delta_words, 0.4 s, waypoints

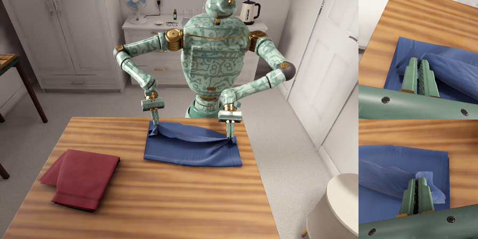R -114 753 874, 20 62 -76, -97 1 -25, 4. L 248 777 806, -6 53 -84, -100 -3 5, 6. Base. Camera 866, 0 64 77, 100 0 0

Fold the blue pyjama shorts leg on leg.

R right 2 down 22 away 31 ccw 2 open 1 L down 13 away 14 tipaway 0 open 1 B499501500
